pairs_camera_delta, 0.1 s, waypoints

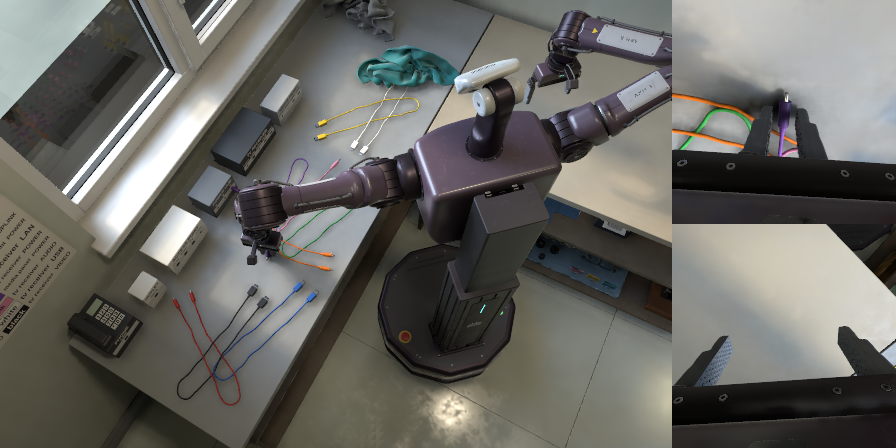R 610 -375 1592, 8 43 90, -97 24 -3, 110. L -207 84 1691, 8 42 90, -97 -17 17, 24. Base. Camera 1561, -8 -42 -90

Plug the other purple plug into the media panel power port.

R: position x=+0 y=+0 z=+0 rotation rx=+0.0 ry=+0.0 rz=+0.0 | L: position x=+1 y=+1 z=+4 rotation rx=+0.0 ry=-0.2 rz=+0.3 grip=+1 | base forward=+0 left=+0 turn_left=+0.0
